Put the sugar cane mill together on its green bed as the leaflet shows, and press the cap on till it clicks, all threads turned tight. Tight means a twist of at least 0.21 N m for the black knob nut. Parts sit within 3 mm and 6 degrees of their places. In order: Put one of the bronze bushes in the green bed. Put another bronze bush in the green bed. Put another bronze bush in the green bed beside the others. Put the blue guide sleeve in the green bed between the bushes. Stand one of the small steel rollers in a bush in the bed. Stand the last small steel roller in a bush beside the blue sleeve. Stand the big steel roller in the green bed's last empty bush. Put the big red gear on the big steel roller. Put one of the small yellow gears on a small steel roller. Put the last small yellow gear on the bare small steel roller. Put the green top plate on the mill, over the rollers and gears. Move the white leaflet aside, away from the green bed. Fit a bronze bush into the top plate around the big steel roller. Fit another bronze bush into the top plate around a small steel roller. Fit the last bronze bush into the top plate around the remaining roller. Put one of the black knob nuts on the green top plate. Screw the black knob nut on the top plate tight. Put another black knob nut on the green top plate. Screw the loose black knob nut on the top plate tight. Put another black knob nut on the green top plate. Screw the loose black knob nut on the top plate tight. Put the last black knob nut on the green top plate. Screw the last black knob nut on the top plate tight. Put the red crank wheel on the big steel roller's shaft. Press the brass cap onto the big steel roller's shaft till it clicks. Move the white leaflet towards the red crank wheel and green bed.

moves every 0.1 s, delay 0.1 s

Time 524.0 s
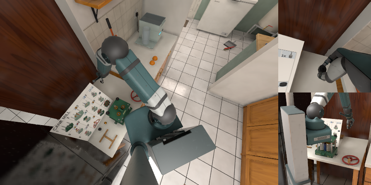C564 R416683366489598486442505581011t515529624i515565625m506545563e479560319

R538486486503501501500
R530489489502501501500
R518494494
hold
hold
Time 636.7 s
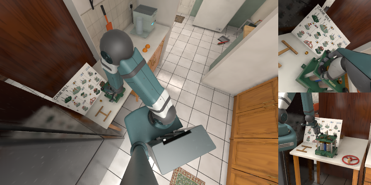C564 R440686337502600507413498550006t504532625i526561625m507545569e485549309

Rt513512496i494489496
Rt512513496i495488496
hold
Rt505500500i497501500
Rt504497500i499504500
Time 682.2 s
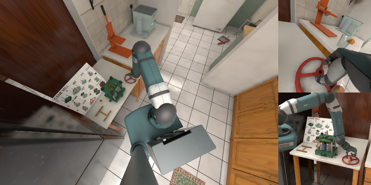C564 R477723409470595502505499600028t515517624i515576625m506544574e504591354

R500510500
R500507500
R500503500500500500500
hold
hold
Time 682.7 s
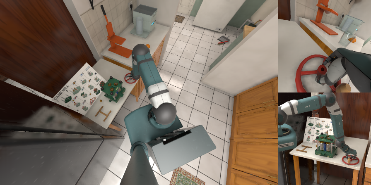C564 R477726409469595503505499600028t515517624i515576625m506544574e503594354

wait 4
Rt500506500i500496500
hold
Ri500496500
Rt500504500i500496500
Rt500504500i500496500
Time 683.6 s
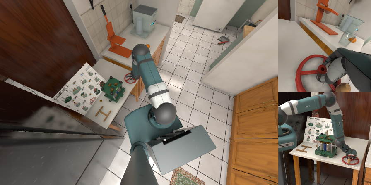C564 R477726409469595503505499600020t515523624i515572625m506544574e503594354

Ri500496500
Rt500504500i500496500
Rt500504500i500496500
Rt500499500i500496500
Rt500501500i500499500
Rt501511497i502490497m500500499
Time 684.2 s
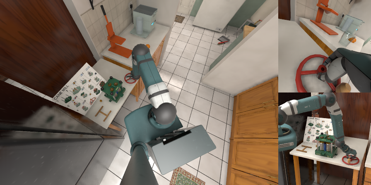C564 R477726409469595503505499600015t515525625i515567625m506544574e503594354

Rt502523493i503480493m500500497
Rt503529489i504474490
Rt503528490m500500497
Rm500500497
Rm500500497
Rm500500497
hold
Rm500500497
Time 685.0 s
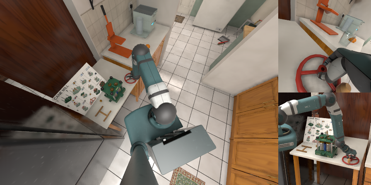C564 R477727409469595503505499600012t515528624i515566625m506544568e503594354

hold
hold
Rm500500497
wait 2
R500501501500497497500
R500501501500493494500
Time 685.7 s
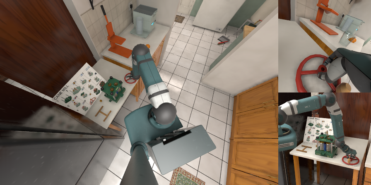C564 R477727409469595503504499600012t515528624i515566625m506544563e503594354

R499501501500489491500
R498501501500487489500
R498501501501486489500
R497501500501485489500
R497501500502486489500
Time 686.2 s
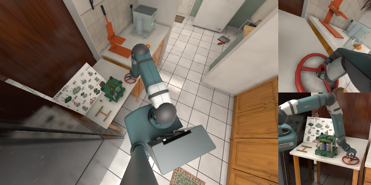C564 R477727409486599499484499599011t520528624i515565625m506544563e502593354

R497501500502486491500t497527490m500501500
R497501499502489492500
R498500499502491494500t494527490
R498495499
R498489498500498498500
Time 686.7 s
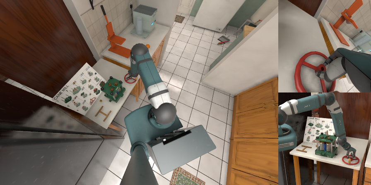C564 R477727409499600501465499594011t522529624i515565625m506545563e502592353

R496478498500498499500
R494468497t499526490i505473490
R490459495500498500500
R487456493500497500500
R484456491500496500500
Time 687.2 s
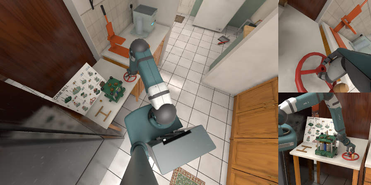C564 R473713407500600501462499592010t510530623i523565625m506545563e501578348

R483457490500496500500t510525491i496476489
R483457489500496500500
R482458488500496500500t514525491i497476489
R482459486499496500500
R481460484499495500500
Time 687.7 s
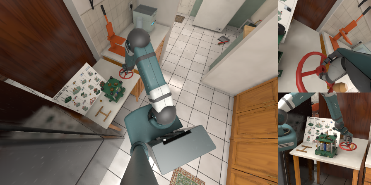C564 R464692402500600502455498589012t515528624i520565625m506545563e500561337

R482461482500495500500
R481462481500495500500
R480463479500494500500
R479465476500494500500t506528490i497474489
R478468473499493500500
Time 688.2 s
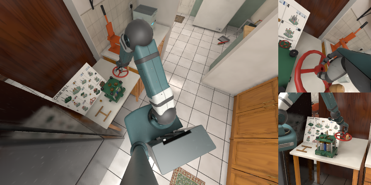C564 R456675393500600501448499585012t516528624i522565625m506545563e501551326

R477472471499493500500
R475479468500492500500t504528489i505476491
R473484465500491500500t499527490i504476491
R473489463499491500500
R473491463499491500500
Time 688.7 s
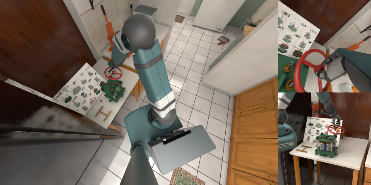C564 R444663378500600501437499577012t522528624i516565625m506545563e501543314

R475496465500491500500
R477500469500492500500t498527490
R483506477500494500500
R489510485
R495510493500499500500t497527490i505475490
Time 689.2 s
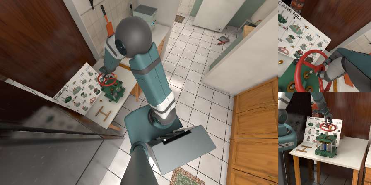C564 R432663362500600501426499567011t521529624i515565625m506545563e496542308

R498506497
R500501499500500500500
hold
hold
hold
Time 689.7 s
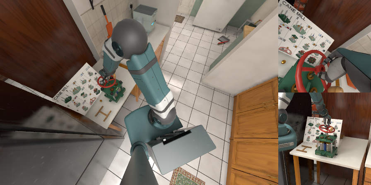C564 R431666361500600501425499567011t515529624i519566626m506545563e495543309

Rt505526490i500474489
hold
R501498500
hold
hold
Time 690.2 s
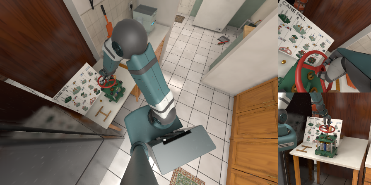C564 R431666361499600501425499567012t518528624i515565625m506545563e495543309

R501498501501500500500
R503498502503499501500
R505499502503499501500
R504501501503499501500
R502503501t500527490
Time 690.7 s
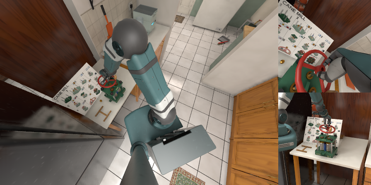C564 R432666362498600504425496566012t518528624i515565625m506545563e495543309

R500504500
R500504500
R500504499
R501504499499501500500
R500503499498503501500
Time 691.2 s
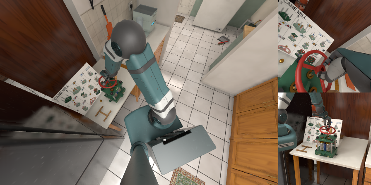C564 R432669362498600505424495565012t517528624i515565625m506545563e494544310

R500501500497505503500
R500500499497506504500
R501501499497505503500
R501503499
R501505500499501500500
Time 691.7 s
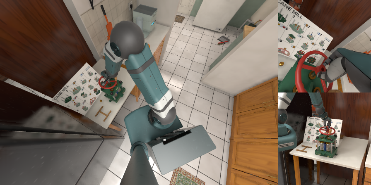C564 R432671361494600501430495571012t517528624i515566625m506545563e493545311

R501507500
R501509500
R500498500500500500500t500526490
hold
hold
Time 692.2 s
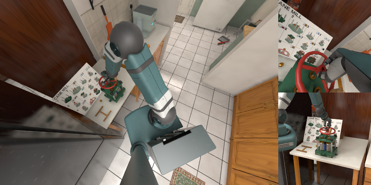C564 R432671361493600500431495572012t516529624i515566625m506545563e492545312

hold
hold
hold
R500499499501497498500
R500498499502494496500
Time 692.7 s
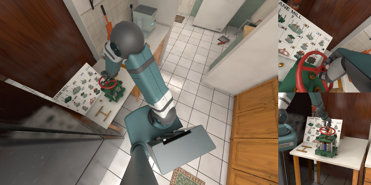C564 R432671361493600500431495572012t514528624i515566625m506545563e493545311

R500498499503493495500
R500498500503493495500
R500498499503492495500
R499498499503492495500
R500498499504492496500
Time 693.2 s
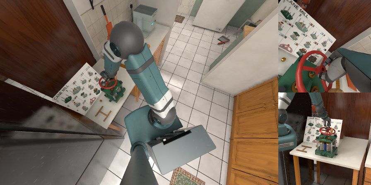C564 R432671361501600504422498563012t514528624i515566625m506545563e492545311

R500499499504493496500
hold
R500498500501498499500
hold
R501498500
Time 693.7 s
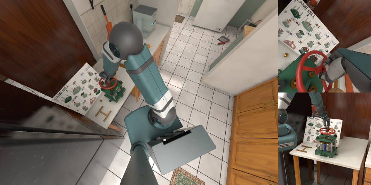C564 R432671361506599509417499555012t514528624i515566625m506545563e492545310

Rt503527490
hold
hold
hold
hold
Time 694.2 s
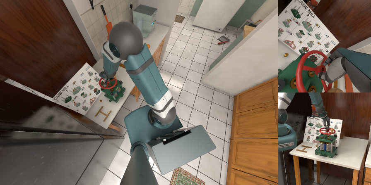C564 R432671361505599510416499555012t515528624i515566625m506545563e492545310

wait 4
R502498500499501500500
R502499501498503501500
R501499501498504502500
R501500501
R501500500
R501500500500501500500
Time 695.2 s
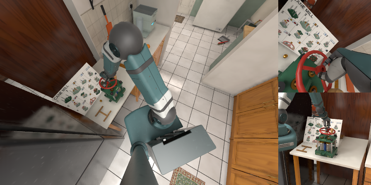C564 R432672361504600507419499558012t515528624i515566625m506545563e492546311

R501501500500500500500
R501501500501499500500t504527490
R500502499502497499500
R500503499502496498500
R499503499503495498500
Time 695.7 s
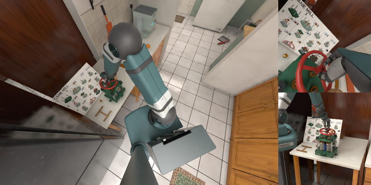C564 R432673361504600508418499557012t516528624i515566625m506545563e491546312

R500503498504494498500
R500503498504494498500
R500503498503495498500
R500503499502497498500
R500502499501498499500
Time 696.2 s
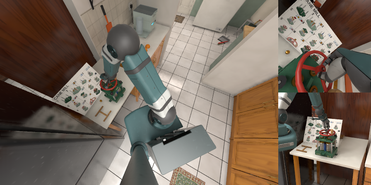C564 R432676361507599514413499549012t516528624i515566625m506545563e489548312

R500501499501498500500
R500500499501499500500
R501500499
hold
hold
hold
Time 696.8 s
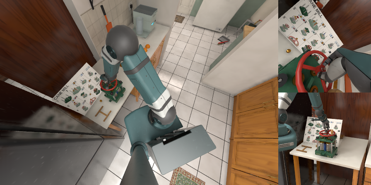C564 R431677360507598516412499547012t516528624i515566625m506545563e488549313

hold
hold
hold
hold
R500498500t501527490
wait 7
R500500500t501519494i503481494
Rt500506499i501494499
Rt500499500i500501500
Rt500497500i500503500
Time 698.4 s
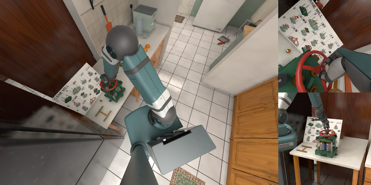C564 R431677361507598516412499547012t515528624i515566625m506545563e488549313

R501500499t500494500i500505500m500500501
Rt500491500i500508500m500499505
Rt500493500i500506500m500500506
Rt500497500i500503500m500500506
Rm500500506
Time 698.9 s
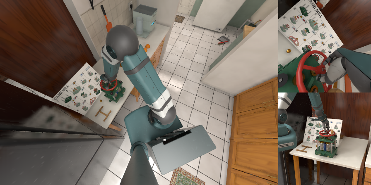C564 R431677360507598516412499547025t515519624i515574625m506544567e488549313

Rm500499505
R500497500
R500486500
R496478496500499500500m500500501
R484483481499495499500
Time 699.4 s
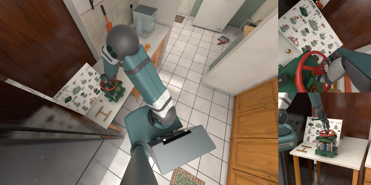C564 R432675360507598516412499547025t515519624i515575625m506543574e490547312

R472494466497491498500
R464502458498489497500
R462508458499488498500
R466522464500488500500
R471537471502490500500
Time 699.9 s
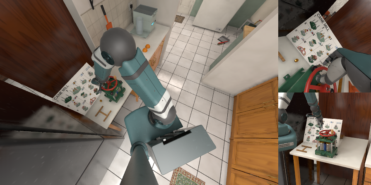C564 R418672345508599515406503533025t515519624i515575625m506543574e486546305

R477549481502492501500
R481555490503494502500
R484557494503495502500
R486557496503495502500
R487553496503496502500
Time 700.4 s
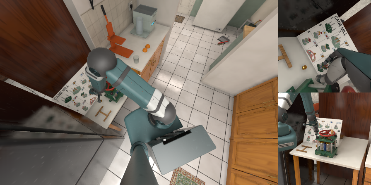C564 R406699337505598520402501519025t515519624i515575625m506543574e465569308

R488548497502496502500
R490539498502497501500
R493529498502498501500
R496518498
R498510499501499501500
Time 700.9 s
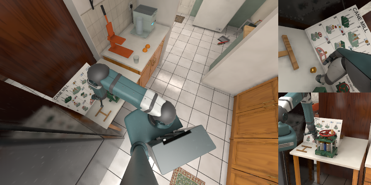C564 R401719336502597523401499513025t515519624i515575625m506543574e457586310

hold
hold
hold
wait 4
R500505500t500501500
R500510500t500506499i500495499m500500499
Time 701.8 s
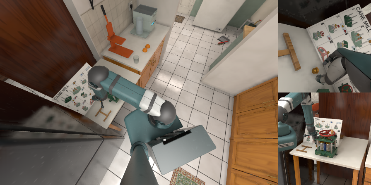C564 R400721336501597524401498513025t515519624i515575625m506543574e457587310

R500513500t500502500i500497500m499500500
R500513500t500507499i500494499m500500499
R500512500t500499500i500502500m500500501
R500510500i500501500
R500507500i500502501m500500501
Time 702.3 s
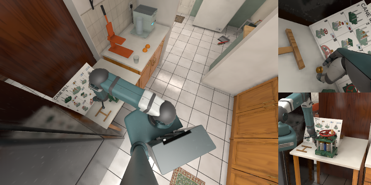C564 R400727336501597524401498513018t515524624i515571625m506543574e455593311

R500504500
hold
hold
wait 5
Rt500504501i500495500
hold
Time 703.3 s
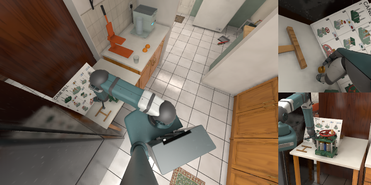C564 R400729336501597524401498513020t515522624i515572626m506543574e455594311

Rt500505500i500494500
Rt500506500i500494500
Rt500506500i500494500
Ri500494500
Rt500505500i500494500
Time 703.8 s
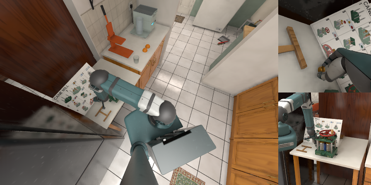C564 R400729336501597524401498513009t515529625i515564626m506543574e455594311

Rt500503499i500496499
Rt500508497i501492497m500500498
Rt501513496i502488496m500500497
Rt501514496i502487496
Rt501514496i502487496m500500497
